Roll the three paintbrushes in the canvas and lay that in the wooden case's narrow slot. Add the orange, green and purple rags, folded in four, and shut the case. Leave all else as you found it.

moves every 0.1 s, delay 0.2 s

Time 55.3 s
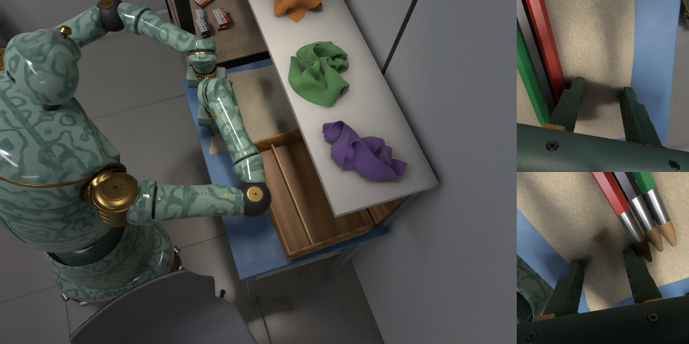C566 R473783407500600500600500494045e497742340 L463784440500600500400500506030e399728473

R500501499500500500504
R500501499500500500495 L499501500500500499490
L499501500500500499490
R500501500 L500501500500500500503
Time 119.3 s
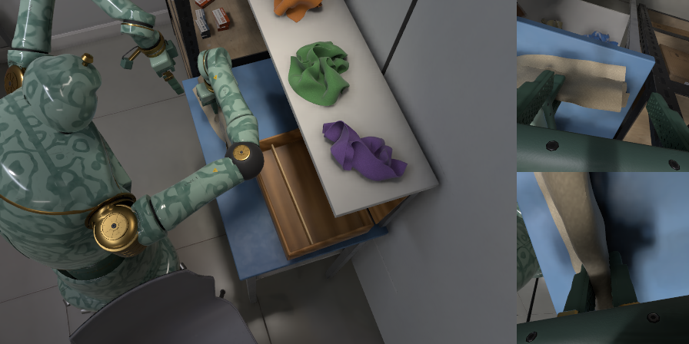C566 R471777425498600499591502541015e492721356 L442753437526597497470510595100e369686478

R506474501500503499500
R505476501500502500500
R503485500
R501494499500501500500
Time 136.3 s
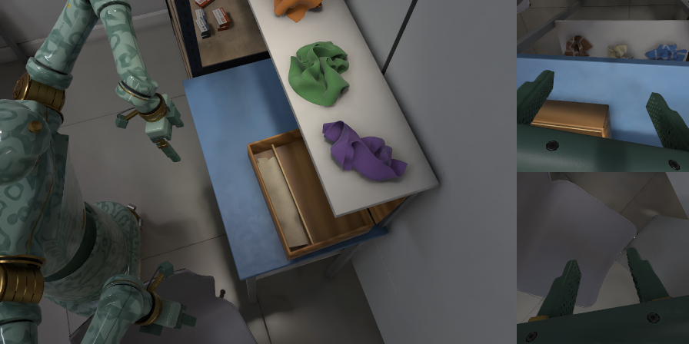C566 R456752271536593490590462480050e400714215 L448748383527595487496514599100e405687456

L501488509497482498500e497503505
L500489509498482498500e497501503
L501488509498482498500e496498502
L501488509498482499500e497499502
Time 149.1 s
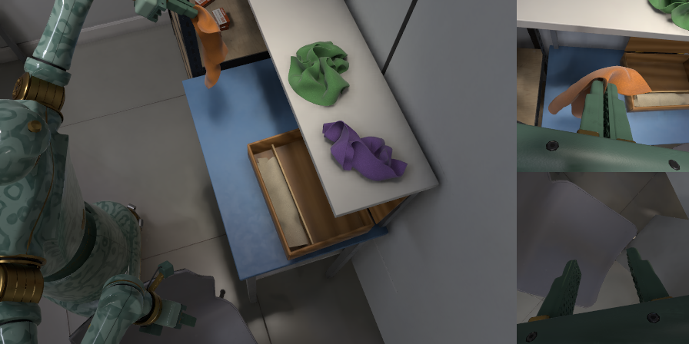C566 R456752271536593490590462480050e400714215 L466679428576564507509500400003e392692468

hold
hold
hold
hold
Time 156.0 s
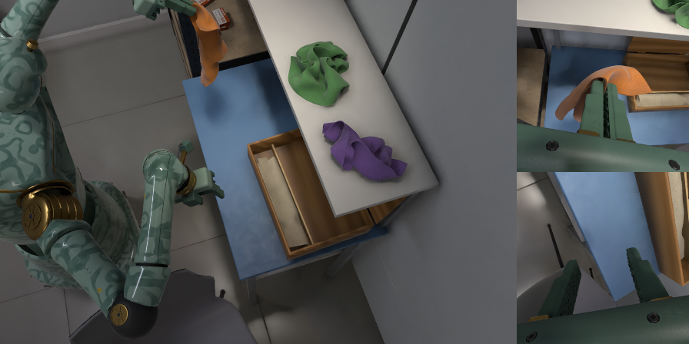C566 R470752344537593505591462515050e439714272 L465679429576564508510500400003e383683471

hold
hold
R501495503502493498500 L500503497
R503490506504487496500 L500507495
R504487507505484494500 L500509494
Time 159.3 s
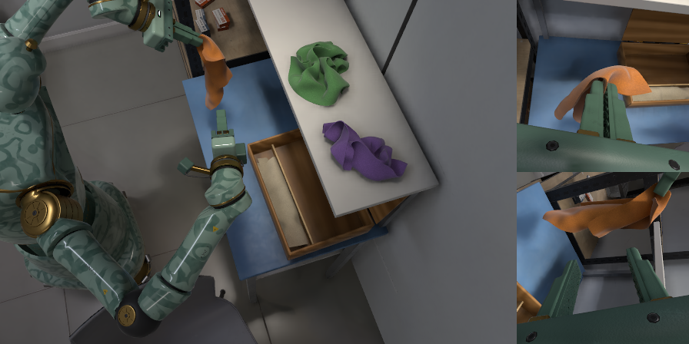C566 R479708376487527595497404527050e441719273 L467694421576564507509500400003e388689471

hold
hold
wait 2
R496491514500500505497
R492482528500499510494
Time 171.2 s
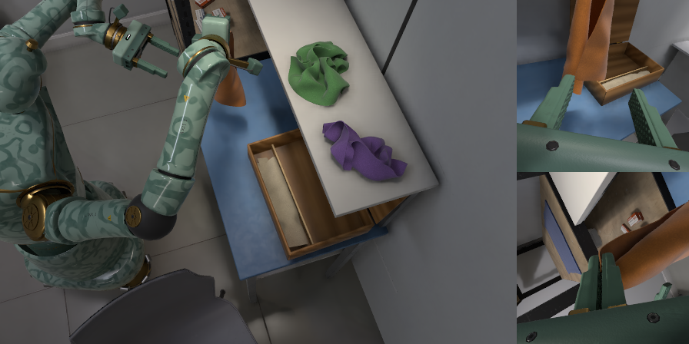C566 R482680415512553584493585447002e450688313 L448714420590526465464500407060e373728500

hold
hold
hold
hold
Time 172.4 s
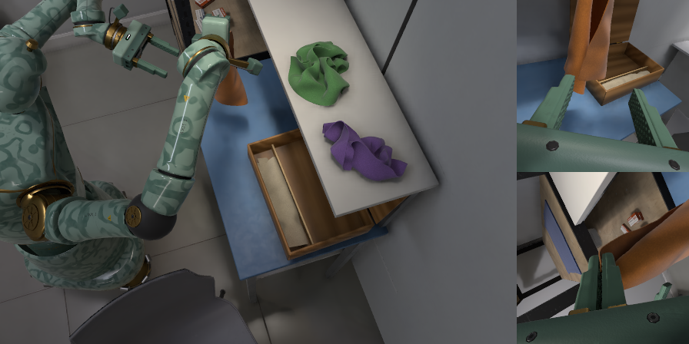C566 R482680415512553584493585447002e450688313 L448714420590526465464500407060e373728500

hold
hold
hold
hold
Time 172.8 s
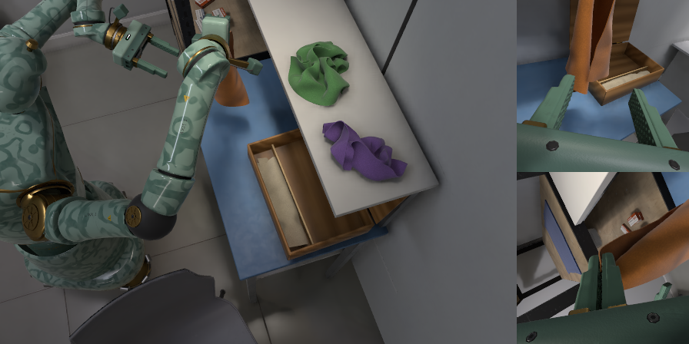C566 R482680415512553584493585447002e450688313 L448714420590526465464500407060e373728500

hold
hold
hold
hold
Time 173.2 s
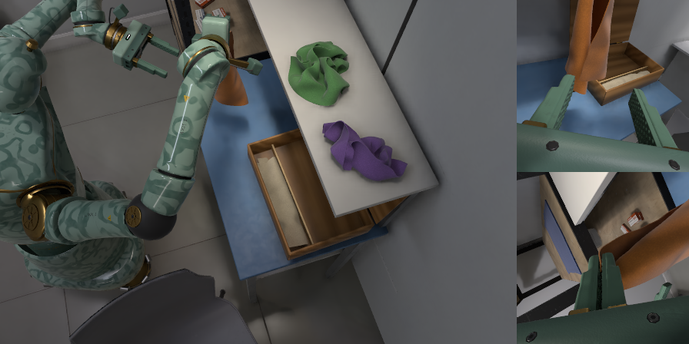C566 R482680415512553584493585447002e450688313 L448714420590526465464500407060e373728500

hold
hold
hold
hold
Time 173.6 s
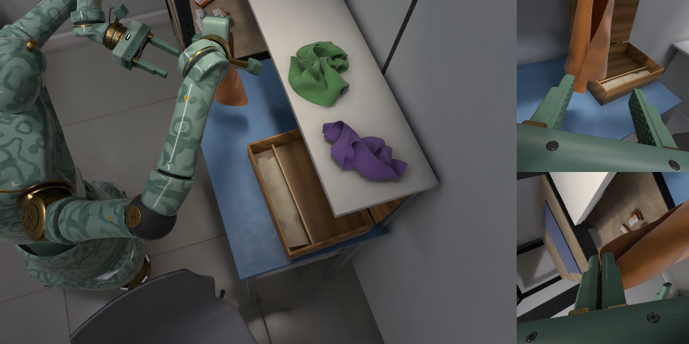C566 R482680415512553584493585447002e450688313 L448714420590526465464500407060e373728500

hold
hold
hold
hold
hold
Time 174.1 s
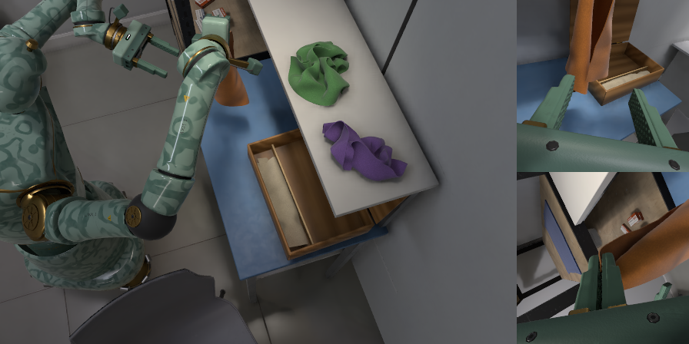C566 R482680415512553584493585447002e450688313 L448714420590526465464500407060e373728500

hold
hold
hold
hold
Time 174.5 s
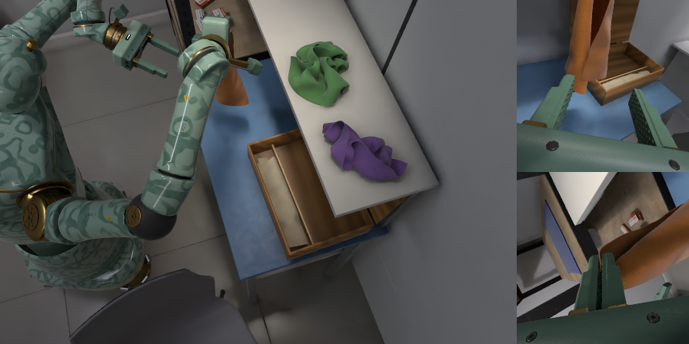C566 R482680415512553584493585447002e450688313 L448714420590526465464500407060e373728500

hold
R495498497500496500500 L498500499500503500500
R492496494500493500500 L497500498500506500497
R491496492500491500500 L496500498500507500500
R490496492501491500500 L496500497500507501500
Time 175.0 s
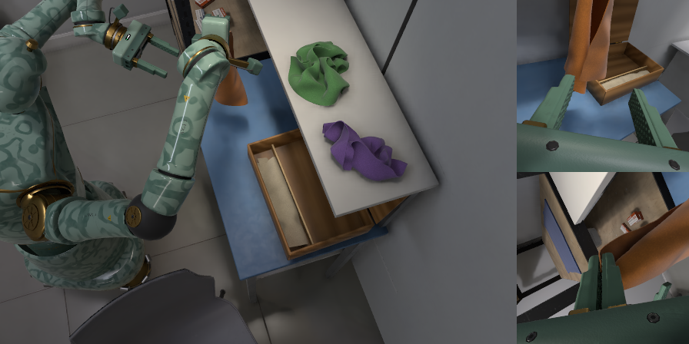C566 R482679415510553584494585447002e450688313 L447715420589527464463500407060e372728501

R491496493501491500500 L496500497501507501500
R491496493500491501500 L496500498501507500500
R490496493500491501500 L496500498501507500500
R490497492500491500500 L496500498500507501497
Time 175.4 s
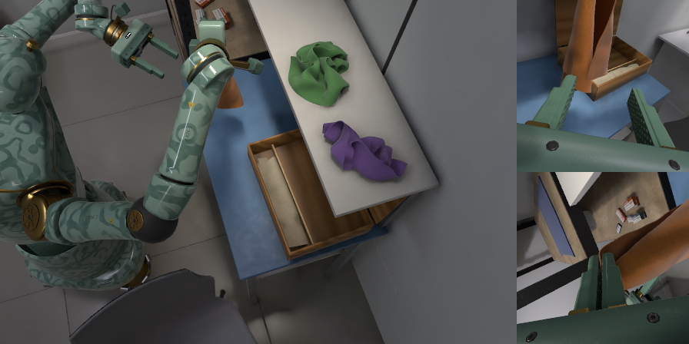C566 R478678412500553585501585447002e451690312 L446715419585528455453500412057e370730502

R491497491500491500500 L496500497500508501500
R491496492500491500500 L496500498500508501500
R490496493500491500500 L496500498501507501500
R490496493500490500500 L496500498501507501500
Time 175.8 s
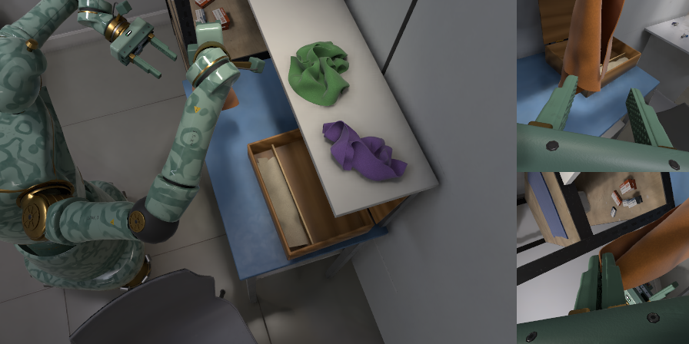C566 R474677408488553584507585448002e451690312 L445715418580529447444500417054e368732503

R491496492500491500500 L496500498500507500500
R491497492500491500500 L496500498500507500497
R490497492500491500500 L496500498501507501500
R491496492500491500500 L496500498501507501500
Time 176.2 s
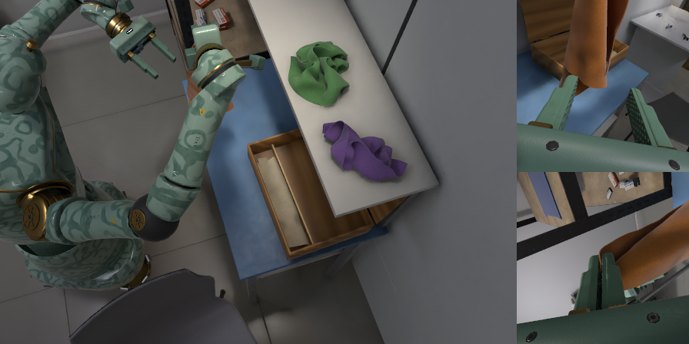C566 R471675405477553582514585449002e451690313 L443715417573530439436500423054e367733504

R494497495500494500500
hold
hold
L499499499
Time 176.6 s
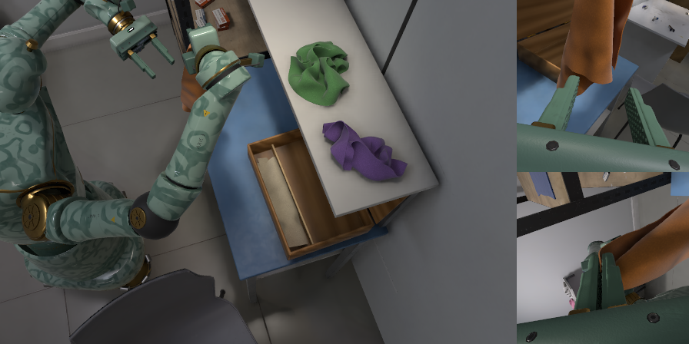C566 R468674403468553579519585451002e451690314 L442716417567531433429500429051e367733504

hold
hold
hold
hold
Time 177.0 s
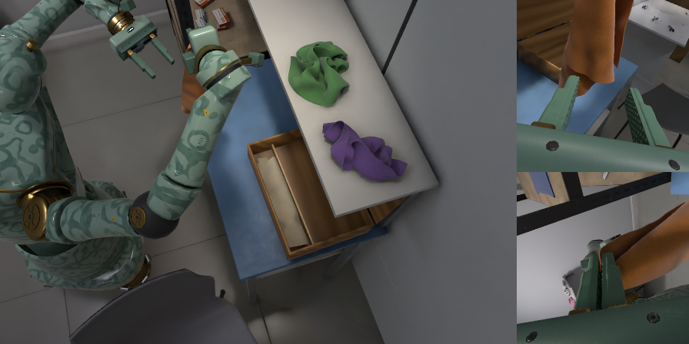C566 R467674403468553578520585451002e451690314 L442716417567531433430500429051e367733504

hold
hold
hold
hold
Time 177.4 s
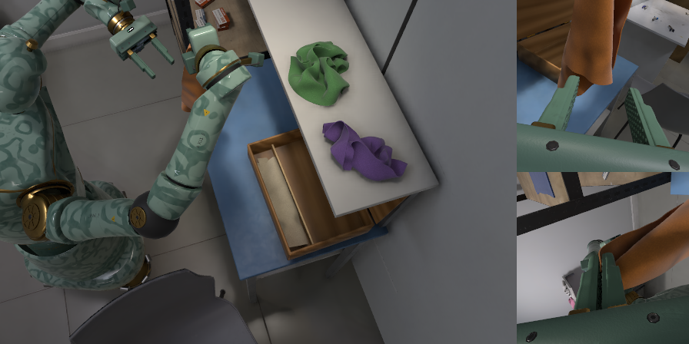C566 R468674403468553578520585451002e451690314 L442716417567531433430500429051e367733504

hold
hold
hold
hold
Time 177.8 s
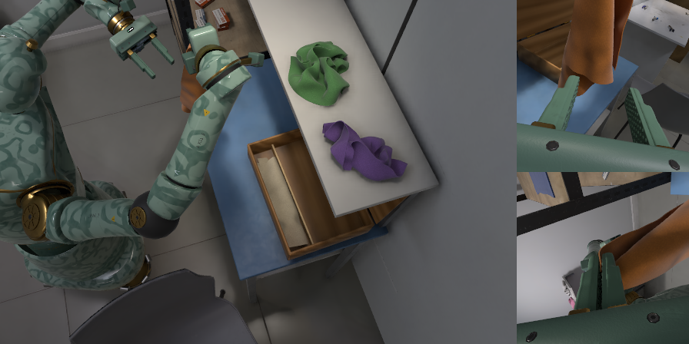C566 R468674403468553579520585451002e451690314 L442716417567531433430500429051e367733504

hold
hold
hold
hold
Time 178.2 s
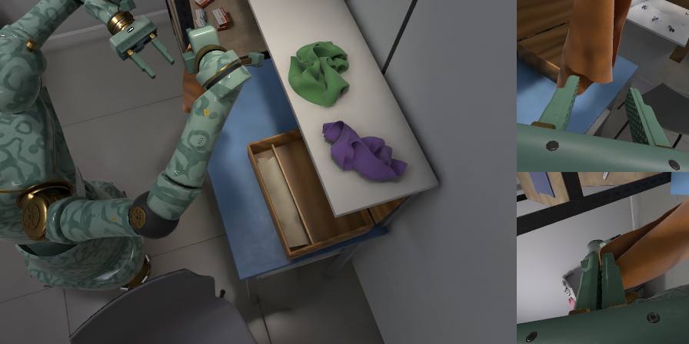C566 R468674403468553579520585451002e451690314 L442716417567531433430500429051e367733504

hold
hold
hold
hold
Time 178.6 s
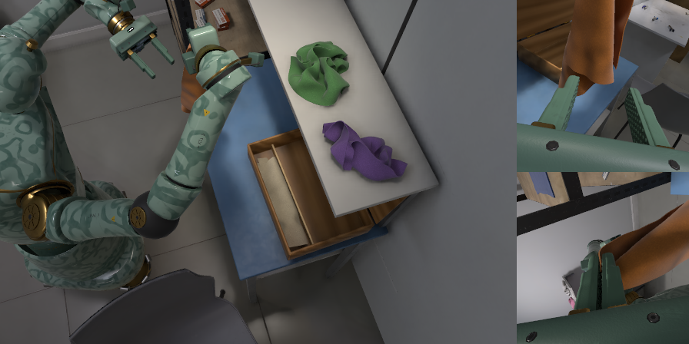C566 R468674403468553579520585451002e451690314 L442716417567531433430500429051e367733504

hold
hold
R500500500503497493500
R500500500506494487500
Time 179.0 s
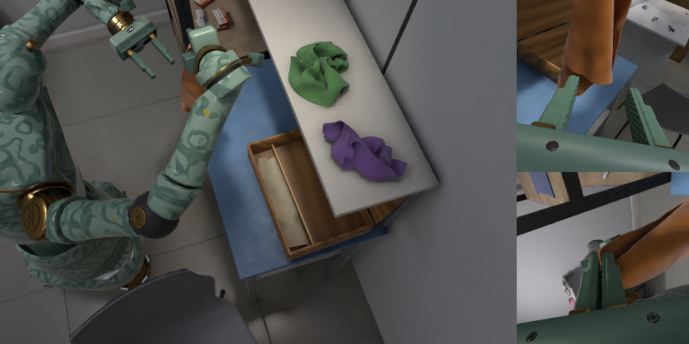C566 R468674403468553579520585451002e451690314 L442716417567531433430500429051e367733504

R500500499507493484500
R500499499507493484500
R500499500507493484500
R500499500507493484500
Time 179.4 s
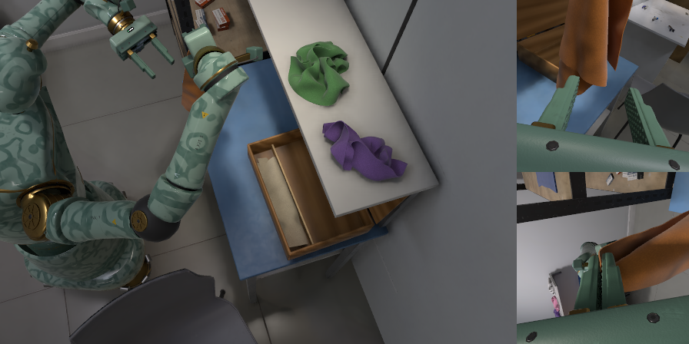C566 R468675403471553580538583459002e451691313 L442716417567531433430500429051e367733504

R500500500507493484500
R500500500507493484500
R500499500507493484500
R500499499507493484500
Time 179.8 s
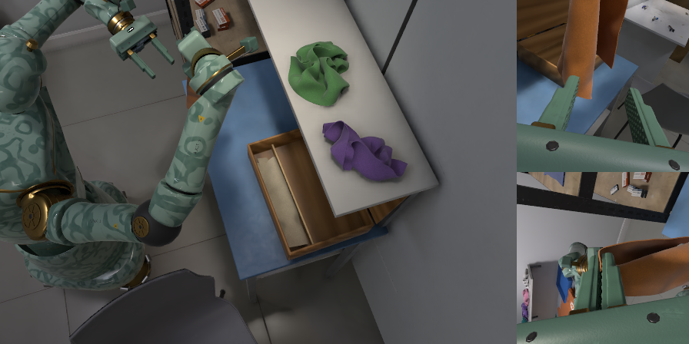C566 R468675403475551582560575472002e452693311 L442716417567531433430500429051e367733504

R500499499507493484500
R500500500507493484500
R499499500507493484500
R499499500507493484500
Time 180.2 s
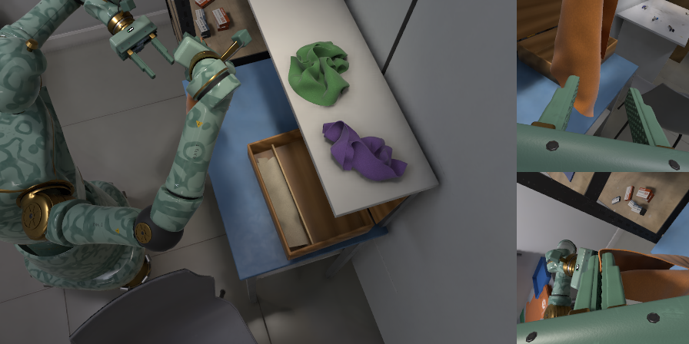C566 R469675403478548585578560486002e453695309 L442716417567531433430500429051e367733504

R500499499507493484500
R500499500507493484500
R500499500507493484500
R499499500507493484500
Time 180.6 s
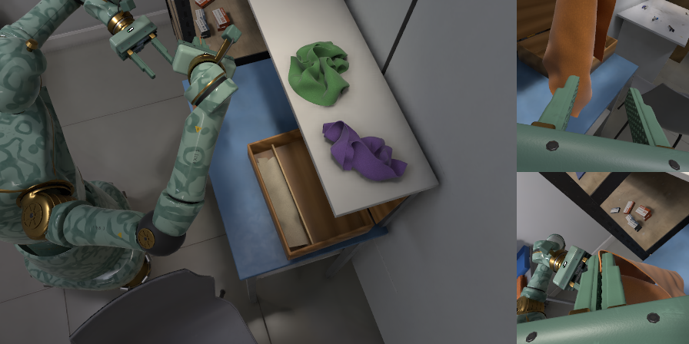C566 R469675403480545587591541500002e453697307 L442716417567531433430500429051e367733504

R499499499507493484500
R500499499507493484500
R499499500507492484500
R499499500507493485500
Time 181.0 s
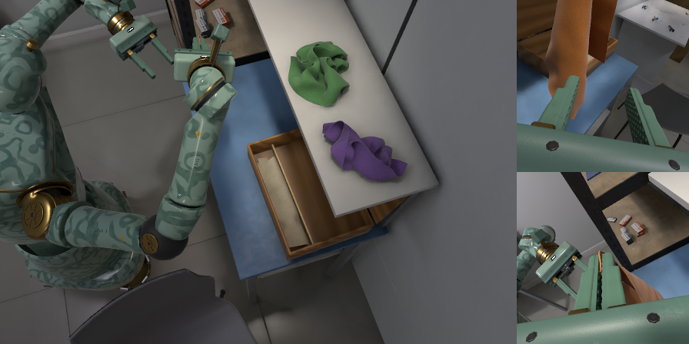C566 R469674403481541589598518512002e454700306 L442716417567531433430500429051e367733504

R499499500505496491500
hold
hold
hold
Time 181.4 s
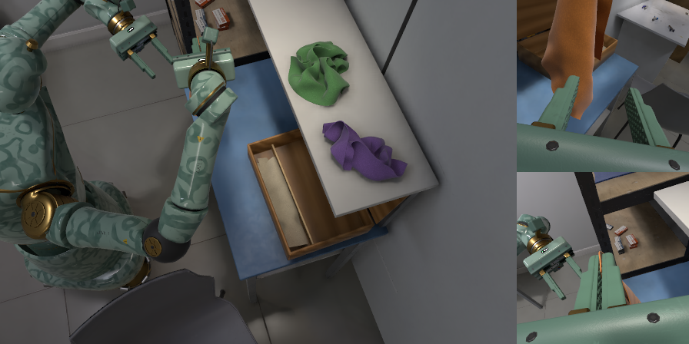C566 R469674403481537591598500520002e455702305 L442716417567531433430500429051e367733504

hold
R499499499500500499500
Re498496498
hold
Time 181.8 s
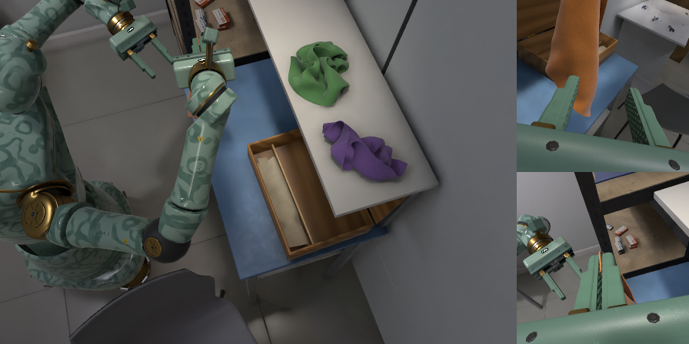C566 R469674403481537591598501520002e455703305 L442716417567531433430500429051e367733504

hold
hold
hold
hold
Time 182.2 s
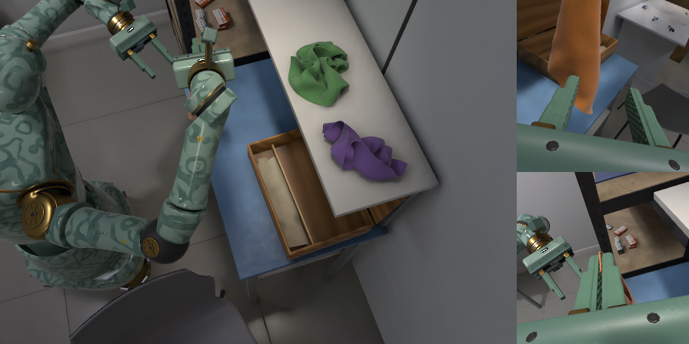C566 R469674403481537591598500520002e454702305 L442716417567531433430500429051e367733504

hold
hold
hold
hold
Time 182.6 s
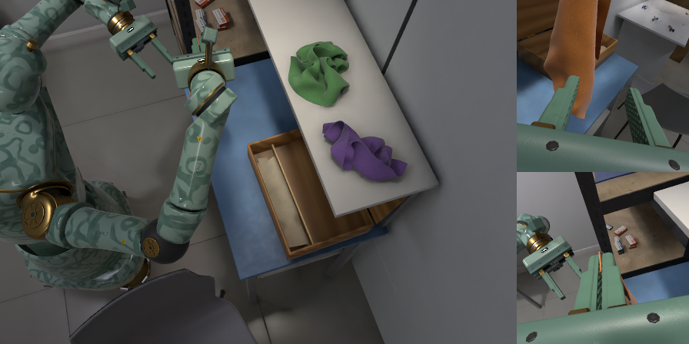C566 R469674403481537591598500520002e454702305 L442716417567531433430500429051e367733504

hold
hold
hold
hold
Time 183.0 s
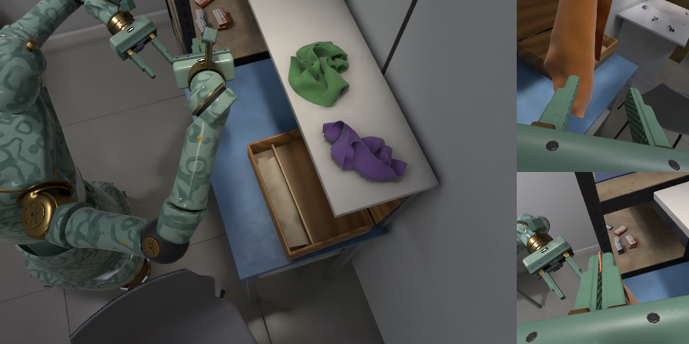C566 R469674403481537591598500520002e454702305 L442716417567531433430500429051e367733504

hold
hold
hold
hold
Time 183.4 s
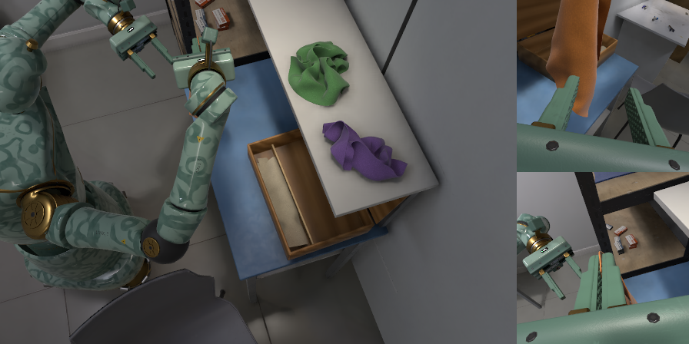C566 R469674403481537591598500520002e454702305 L442716417567531433430500429051e367733504

hold
hold
hold
hold
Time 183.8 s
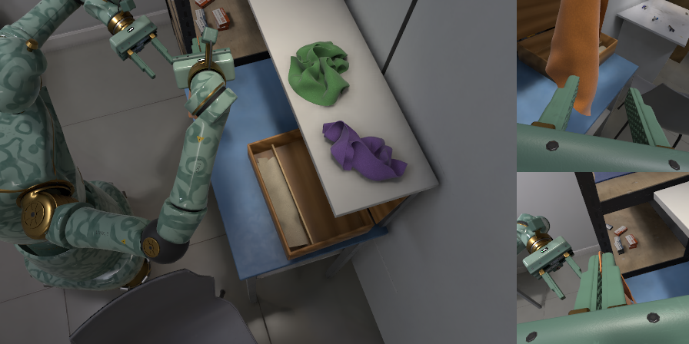C566 R469674403481537591598500520002e454702305 L442716417567531433430500429051e367733504

hold
hold
hold
hold
hold
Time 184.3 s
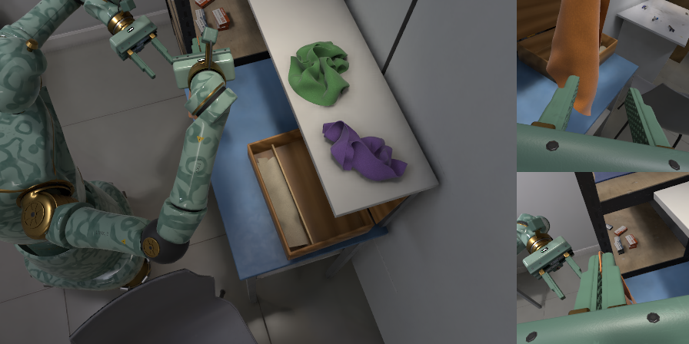C566 R469674403481537591598500520002e454702305 L442716417567531433430500429051e367733504

hold
hold
hold
hold
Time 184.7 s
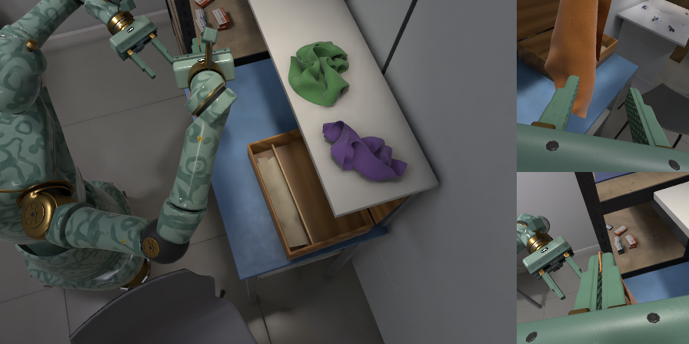C566 R469674403481537591598500520002e454702305 L442716417567531433430500429051e367733504

hold
R502499504500502500500 L502500499500497500500
R504499507500505500500 L505501498500494500500
R505499509500507500500 L507501497500492501500
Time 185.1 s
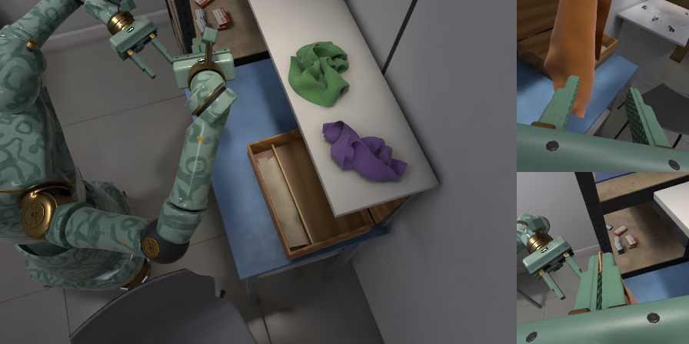C566 R469674403481537591598500520002e454702305 L442716417568531433430500429051e367733504

R504499509500507500500 L507501496500492501497
R505499509500507500500 L506501496501492500500
R505499509500507500500 L506501497501492500500
R505500509500507499500 L506501498500492501500
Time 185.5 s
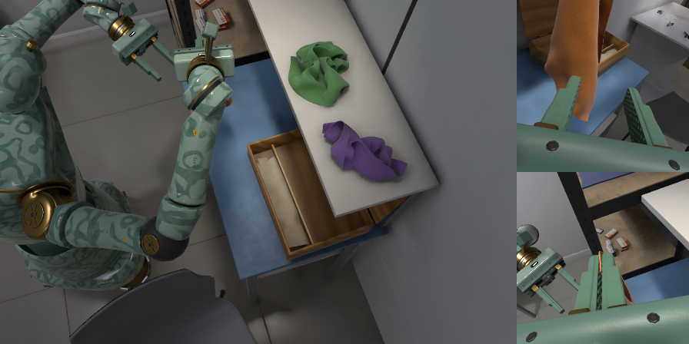C566 R471674407489538592599501511002e454701306 L445716416574532441438499422048e369732502

R505500508500507499500 L506500497500492501500
R505499508500508500500 L506500497501492500500
R505498508500508500500 L506501497501492500500
R504499509500507500500 L506501497500492500500
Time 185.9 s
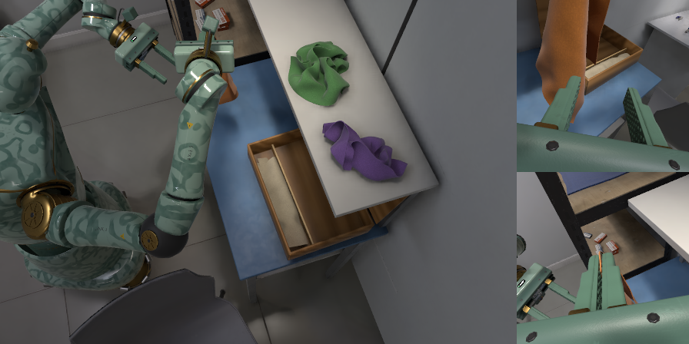C566 R474675411499538593600500501002e454699307 L448717415580533450448499415048e373729500

R504500509500507500500 L506501498500492500497
R505499508501507499500 L506501497501492501497
R505499508501507499500 L506501497501491501500
R505499508500507500500 L506500497501491500500
